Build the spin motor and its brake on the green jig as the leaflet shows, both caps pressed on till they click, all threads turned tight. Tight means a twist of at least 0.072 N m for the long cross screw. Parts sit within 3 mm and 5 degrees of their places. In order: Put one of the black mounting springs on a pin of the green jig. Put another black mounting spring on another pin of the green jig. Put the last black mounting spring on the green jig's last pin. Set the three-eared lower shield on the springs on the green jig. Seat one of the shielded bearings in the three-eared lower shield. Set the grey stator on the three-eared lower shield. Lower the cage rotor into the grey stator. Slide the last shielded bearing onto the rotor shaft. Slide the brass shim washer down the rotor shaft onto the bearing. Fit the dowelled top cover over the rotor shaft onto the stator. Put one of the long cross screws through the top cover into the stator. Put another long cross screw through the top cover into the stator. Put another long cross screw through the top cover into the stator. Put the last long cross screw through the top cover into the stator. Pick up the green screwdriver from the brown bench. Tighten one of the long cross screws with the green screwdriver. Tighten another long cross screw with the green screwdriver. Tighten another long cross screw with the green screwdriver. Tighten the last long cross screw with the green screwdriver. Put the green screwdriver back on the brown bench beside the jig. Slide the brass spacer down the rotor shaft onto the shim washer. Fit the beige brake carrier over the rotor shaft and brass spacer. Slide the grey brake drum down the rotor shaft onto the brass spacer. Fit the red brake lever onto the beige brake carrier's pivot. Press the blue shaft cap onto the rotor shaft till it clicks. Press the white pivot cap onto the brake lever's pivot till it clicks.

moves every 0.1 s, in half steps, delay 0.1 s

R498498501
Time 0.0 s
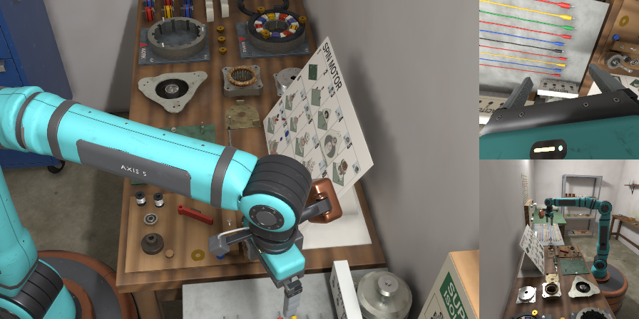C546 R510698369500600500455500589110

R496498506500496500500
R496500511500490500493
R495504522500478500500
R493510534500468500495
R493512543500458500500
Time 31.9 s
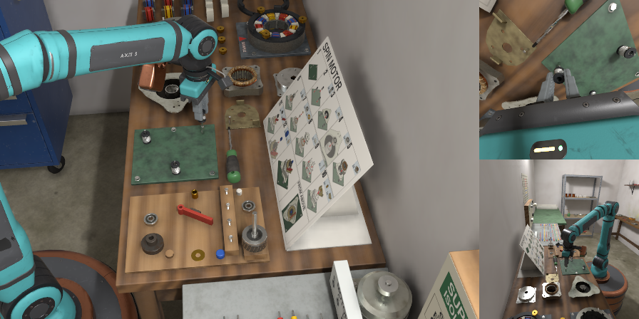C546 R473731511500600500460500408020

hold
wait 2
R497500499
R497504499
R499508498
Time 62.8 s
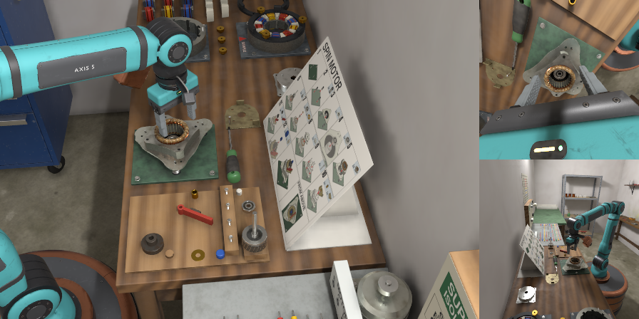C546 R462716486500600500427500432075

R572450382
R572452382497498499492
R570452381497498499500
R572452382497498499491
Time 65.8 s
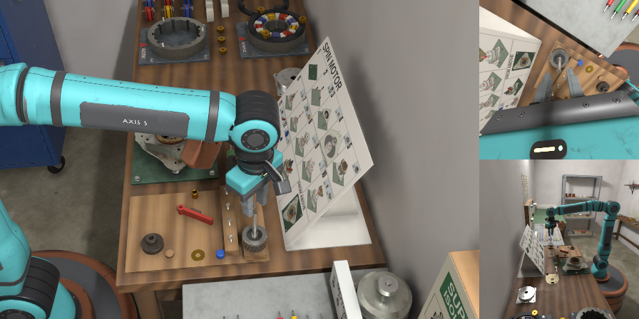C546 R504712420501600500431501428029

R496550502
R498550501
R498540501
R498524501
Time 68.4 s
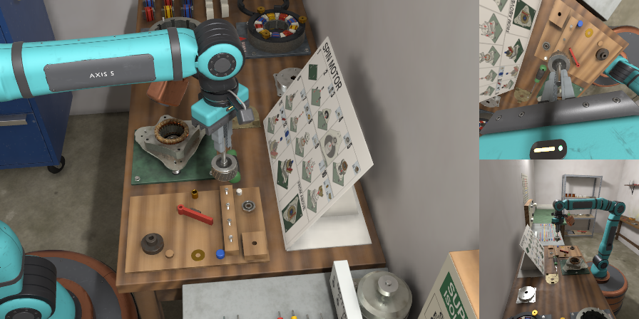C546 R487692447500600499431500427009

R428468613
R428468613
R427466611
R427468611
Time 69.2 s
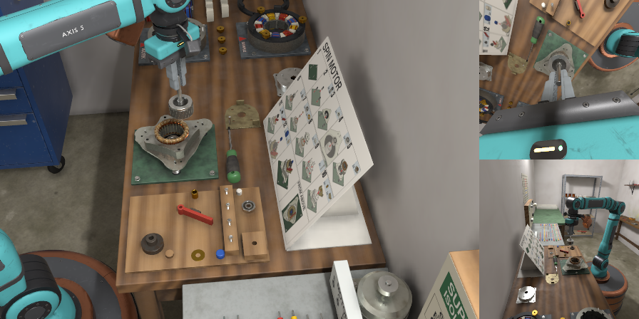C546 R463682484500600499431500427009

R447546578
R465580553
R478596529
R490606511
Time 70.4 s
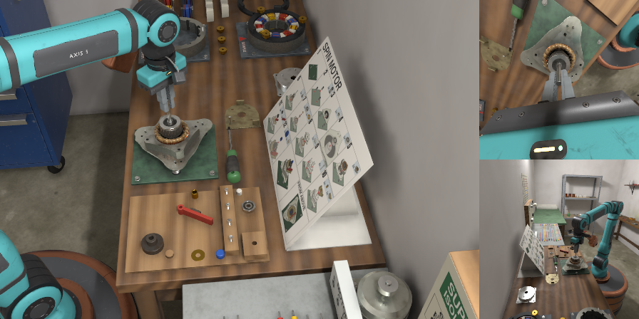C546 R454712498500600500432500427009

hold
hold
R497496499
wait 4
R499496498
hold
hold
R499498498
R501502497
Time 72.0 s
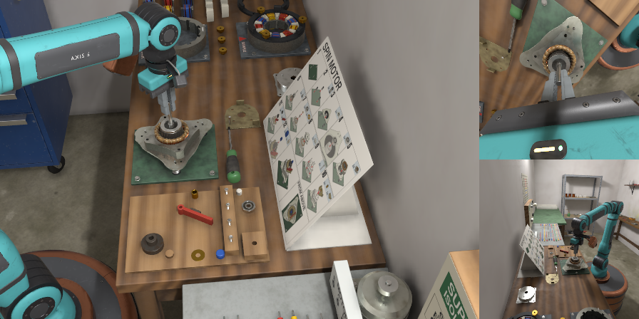C546 R455714497500600500432500427009

R499510498
R497510499
R499496498
hold
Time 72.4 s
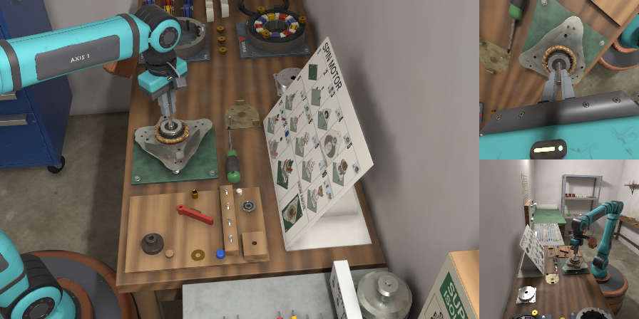C546 R455715497500600500432500427009

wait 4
R497494499
hold
hold
hold
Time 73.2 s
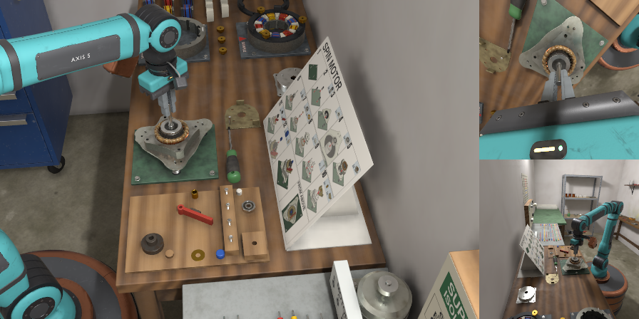C546 R455715497500600500432500427009

hold
R499498498
R499500498
R499502498
R497504499
R497504499
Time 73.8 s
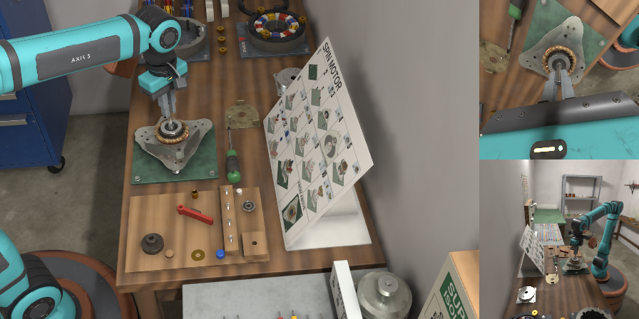C546 R455716497500600500432500427009

R497504499
R499504498
hold
hold
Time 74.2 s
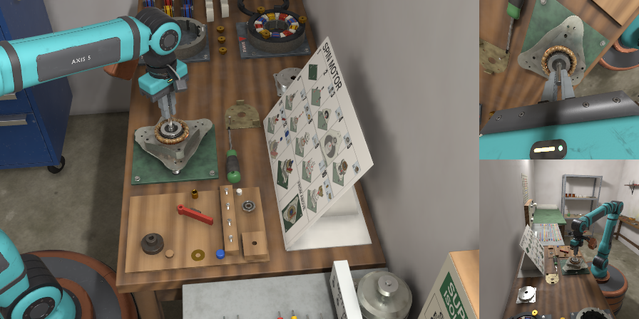C546 R455717497500600500432500427009

hold
hold
R499504498
R499514498500500500517
R499514498
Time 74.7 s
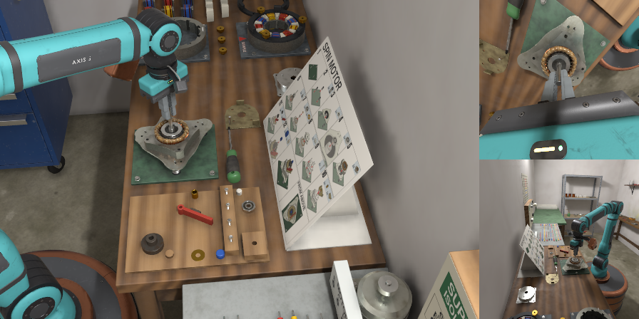C546 R455718497500600500432500427009

hold
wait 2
R497498499
hold
hold
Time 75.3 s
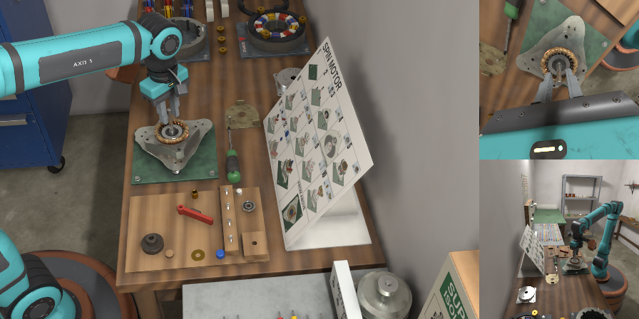C546 R455720497500600500432500427026

R499480498
R505462491500500500503
R525448472
R548450446500498500500
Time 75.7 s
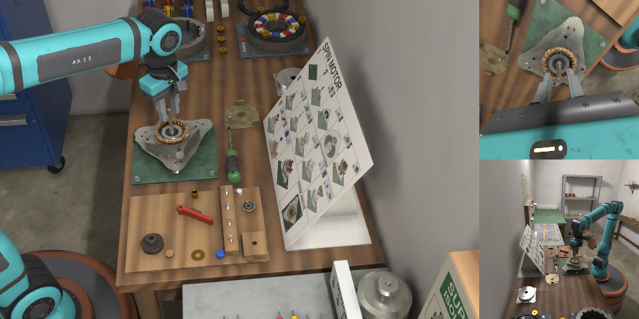C546 R455716497500600500432500427029

R571470423500496500500
R582494409500496500504
R588514402499496498500
R589522401499496498503
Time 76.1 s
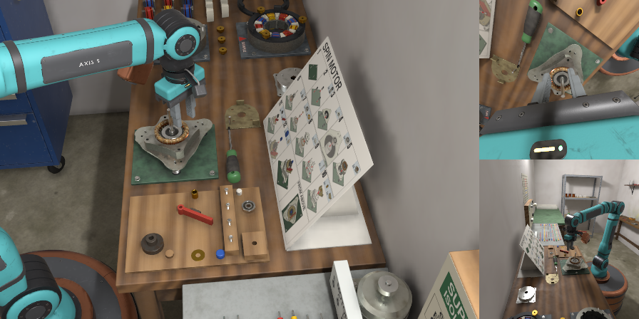C546 R467712484499600501433500426033

R589524399499496498500
R589524399497494499503
R590524398
R589526401497496499500
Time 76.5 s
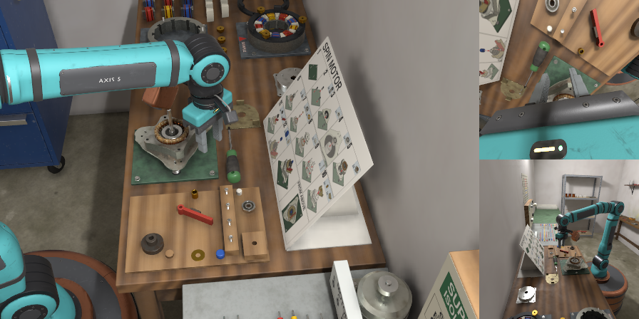C546 R483716468499600501435500424039

R588536404499496498500
R580548410499496498503
R564574428499496498500
R543592450
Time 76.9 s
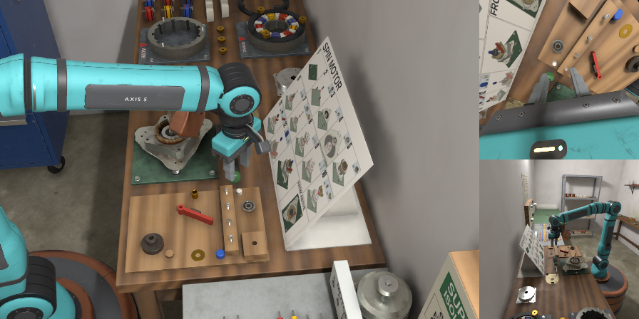C546 R497723452500600501437500422042

R523592472
R510574487
R502546495
R499524498
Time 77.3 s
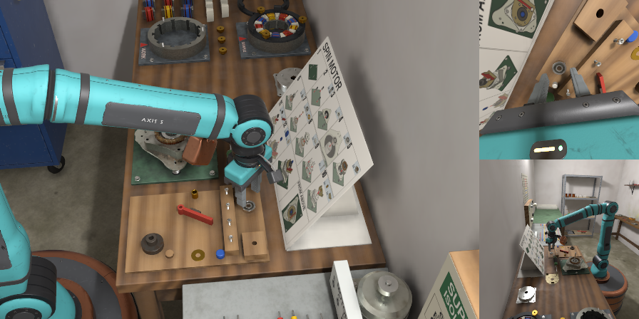C546 R502738448500600500438500422042

hold
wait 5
R496498502
hold
hold
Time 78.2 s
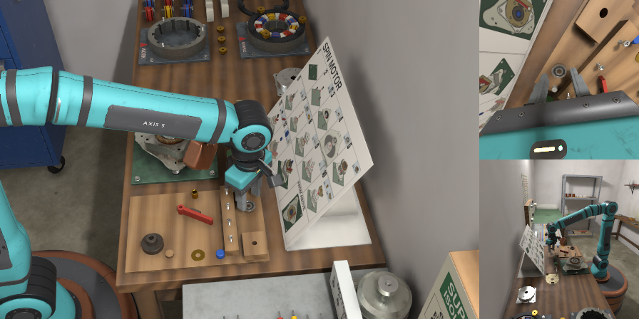C546 R502740447500600500438500422042

hold
R498508501
R496518502
R496526502
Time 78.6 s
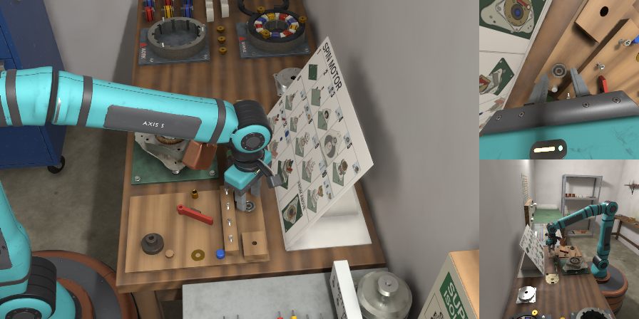C546 R502741448500600500438500422042

R498526501
R498518501
hold
hold
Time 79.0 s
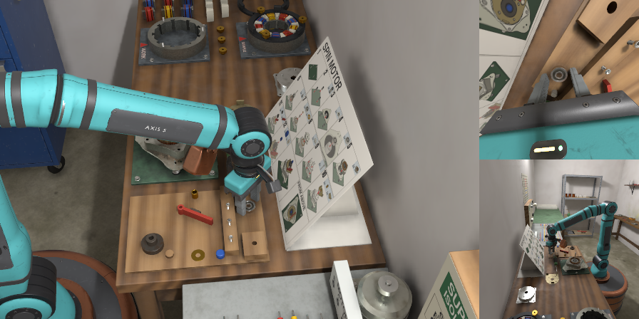C546 R502745448500600500438500422042

hold
R498498501500500500482
hold
hold
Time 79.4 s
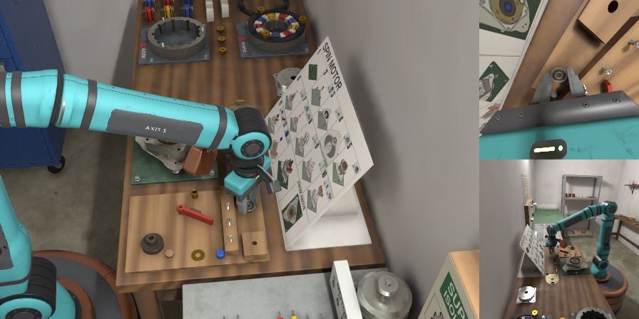C546 R502745448500600500438500422031

hold
R499498498500500500492
hold
hold
R498498501
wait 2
R498482501
R496460502
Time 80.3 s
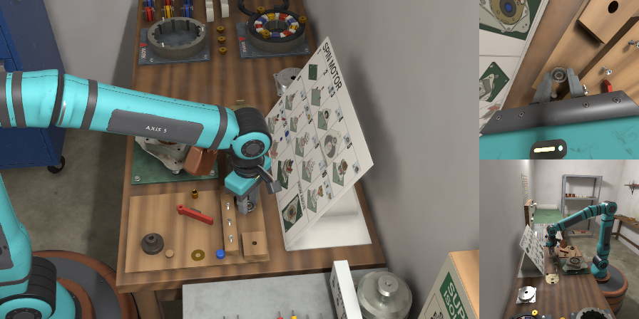C546 R502745448500600500438500422030

R491428509
R480404518501502502500
R462396539504504505500
R445402558507506506500
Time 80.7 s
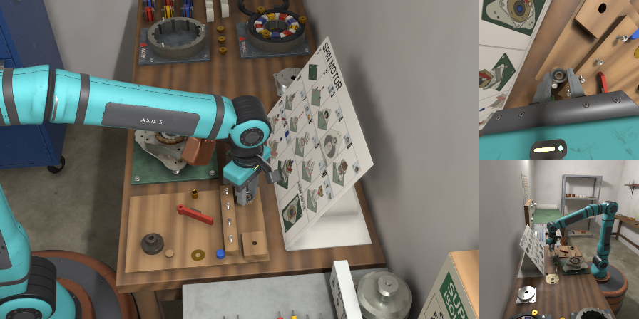C546 R501736449500600500438500422030

R431416572508506508500
R424424580509508509500
R419430584509508511500
R417432585511508510500
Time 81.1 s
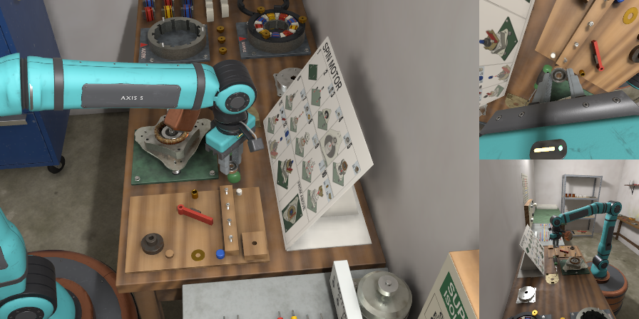C546 R490721460496600504435500424030

R418432587511508510500
R418432587511508510500
R418434587511508510500
R418434587511508510500
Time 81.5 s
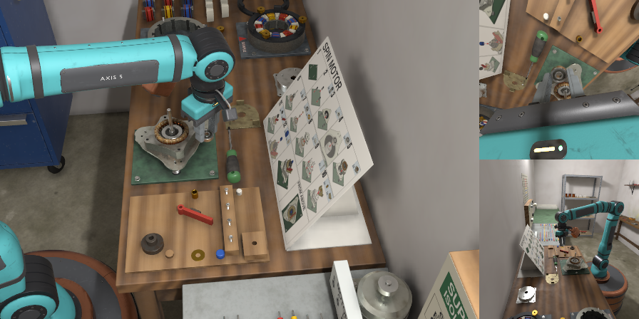C546 R477709474491599510431501428030

R416436586511508510500
R417446585509508511500
R429490576509508509500
R444534560508506508500
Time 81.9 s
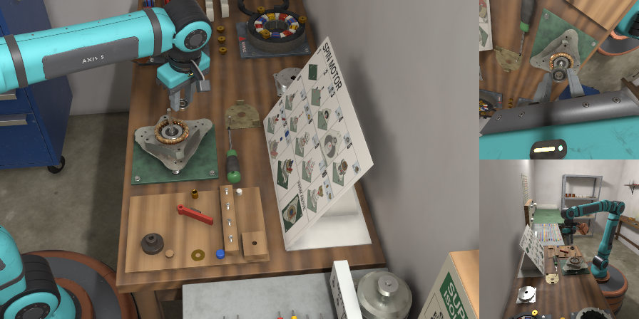C546 R463699489486598515427500431030

R466560537
R481560517503502503500
R494540505
R497522499
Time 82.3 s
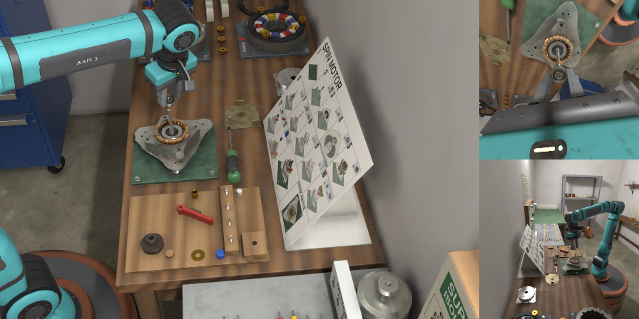C546 R456706497483597519426500433030

R499510498
hold
hold
hold
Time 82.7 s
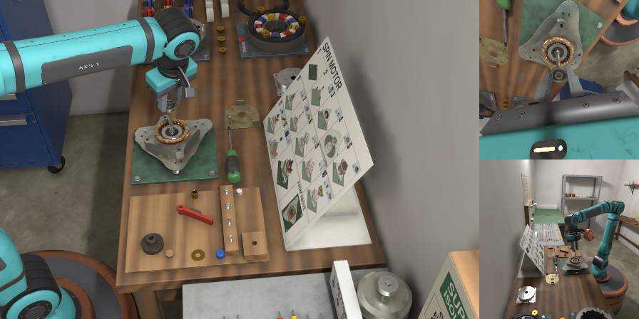C546 R455709497483597519425500433030

R497498499
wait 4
R499498498
hold
hold
R499500498
R499506498
R499508498
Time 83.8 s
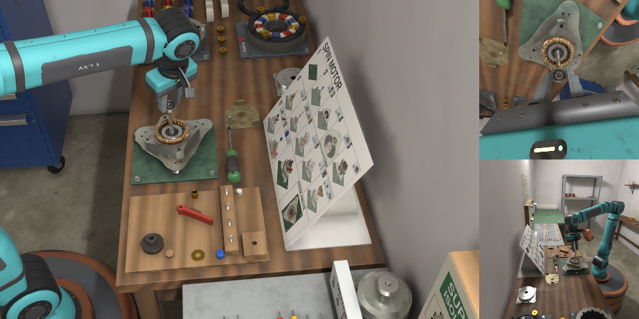C546 R455709497483597519425500433030

R497508499
R497504499
hold
R496500500499500498500
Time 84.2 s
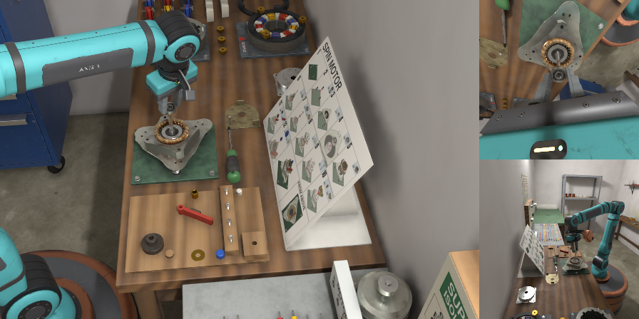C546 R455711497483597519425500433030

R495498502496500495500
R493498503492500492500
R495498504486500489500
R496500502483500486500
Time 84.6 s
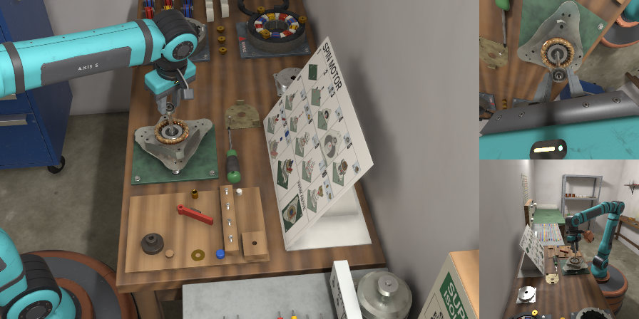C546 R455711497485597517425500433030

R498500501481500482500
R498500501481500482500
R497500499484500483500
R497502499486500489500
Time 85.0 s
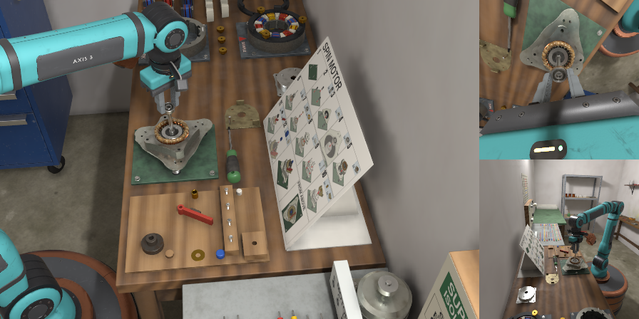C546 R455711497494600507425500433030

R499506498492500492500
R499506498
hold
hold
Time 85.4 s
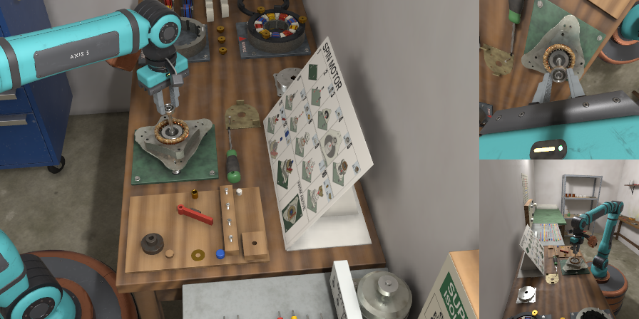C546 R455712497500600501425500433030

hold
R499514498
R499532498
R499554498
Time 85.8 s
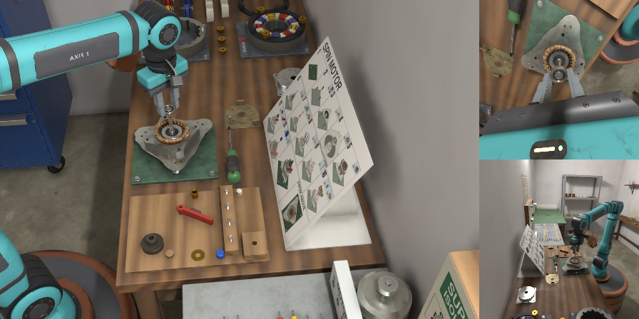C546 R455714497500600501425500433030

R497566499
R497566499
R497556499499500498510
R497534499
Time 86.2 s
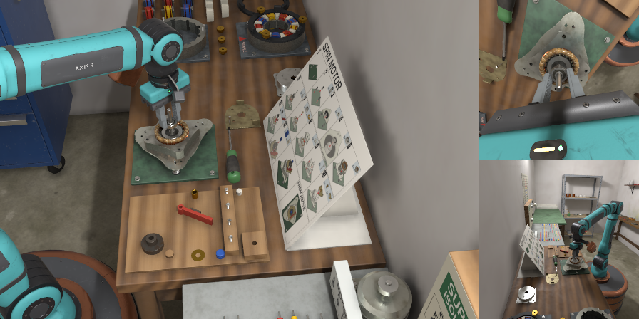C546 R455725497500600500425500433031

hold
R499502498500500500500
hold
hold
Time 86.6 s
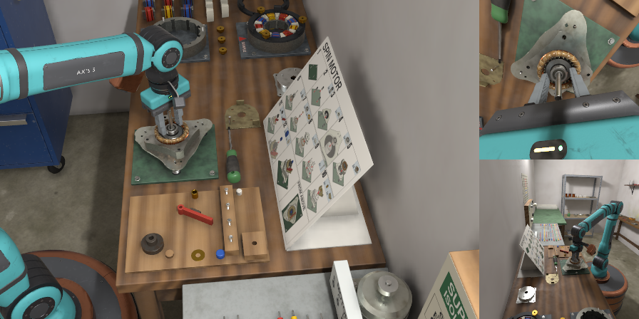C546 R455728497500600500425500433040

hold
R497480499
R497458499
R497422499
R500396496
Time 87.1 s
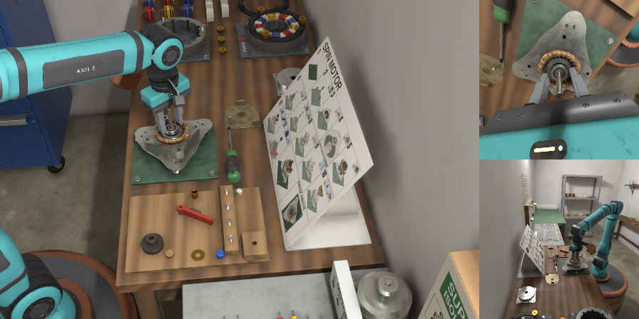C546 R455726497500600500425500433040

R503380483
R508386464
R513424431
R521468399
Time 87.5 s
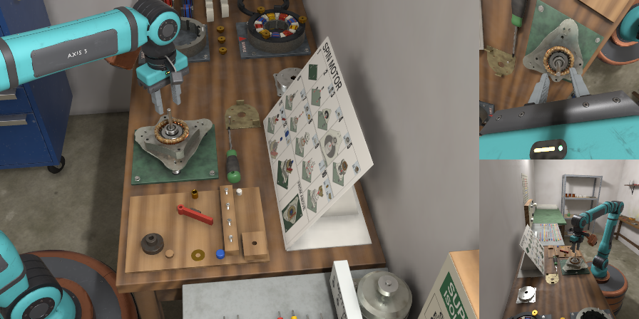C546 R455708495500600500425500433040

R524506378
R528526371
R527534370
R527538370
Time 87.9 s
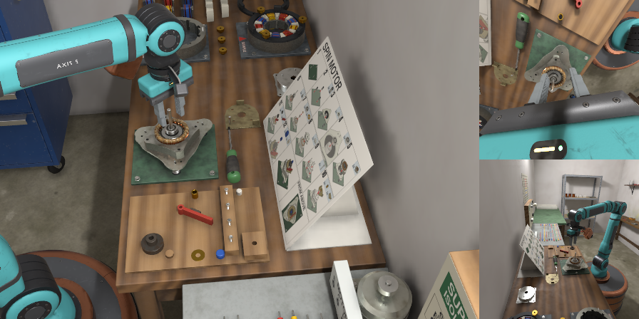C546 R459705477500600501425500433040

R527538370
R525538370
R527538370
R527540370
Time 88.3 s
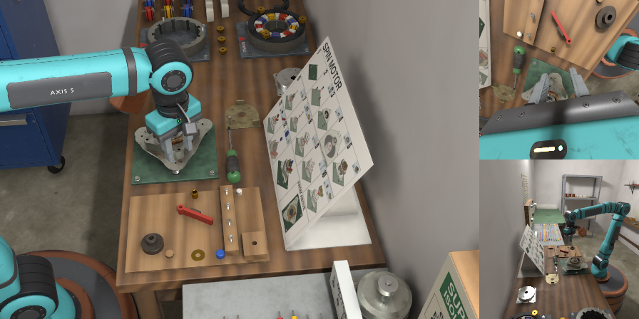C546 R465711456500600501425501433040

R527540370
R525542370
R524548373
R522560383
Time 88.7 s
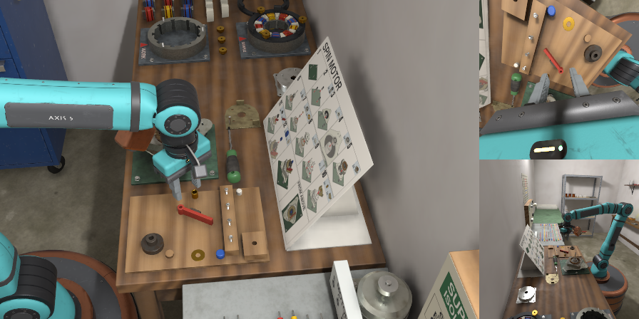C546 R470718434500600501425501433040

R518582407
R513600435
R506596464
R502576484
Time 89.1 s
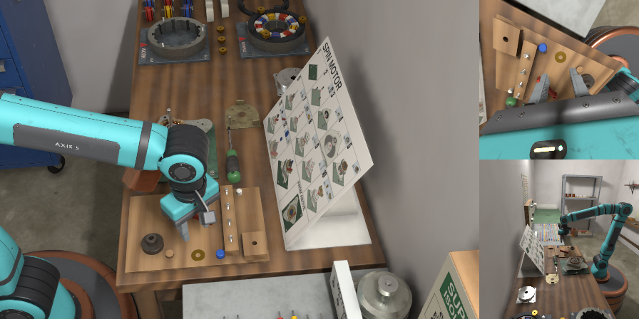C546 R474731417500600501425501433040

R498546495
R497524497
hold
hold
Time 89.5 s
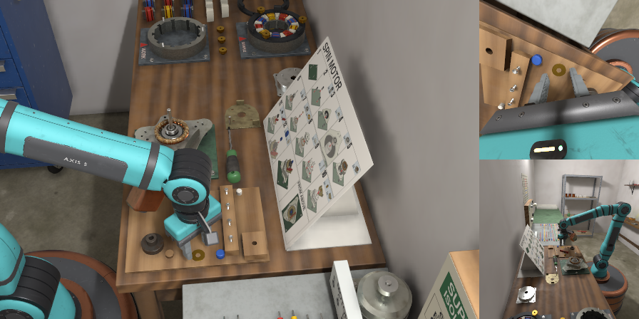C546 R474741415500600500425500433040

hold
hold
R498508501
R498518501
R498526501
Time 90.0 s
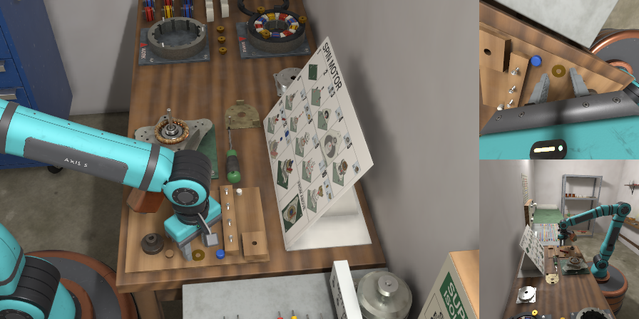C546 R474742415500600500425500433040

R498526501
R498518501
hold
hold
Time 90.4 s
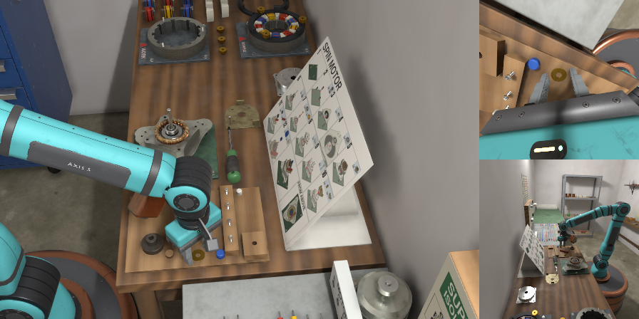C546 R474746415500600500425500433040

R498500501500500500482
hold
hold
hold
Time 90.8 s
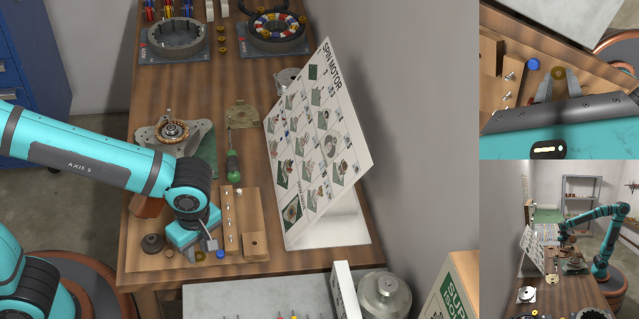C546 R474746415500600500425500433027

hold
R499500498500500500493
R499500498500500500504
hold
R498500501
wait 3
R498482501
R497462503
R493430523
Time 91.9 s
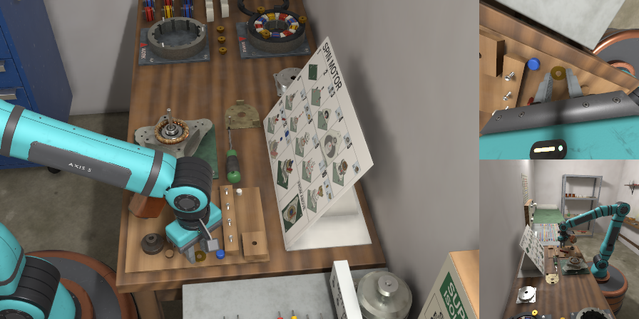C546 R474746416500600500425500433027

R488412547
R481408576502500499500
R477418596
R473428611504500498500
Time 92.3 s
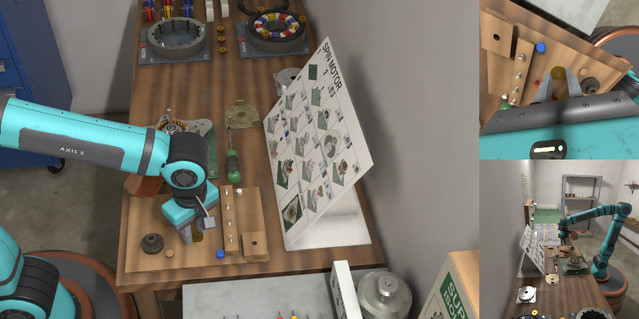C546 R472733422500600500425500434027

R471436616
R470438620504500498500
R470440620
R472442620504500498500
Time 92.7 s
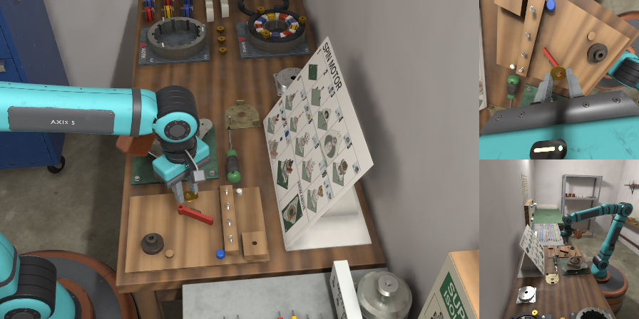C546 R468722441501600500425501434027

R470442620
R470442620504498500500
R470440620504498500500
R472440620
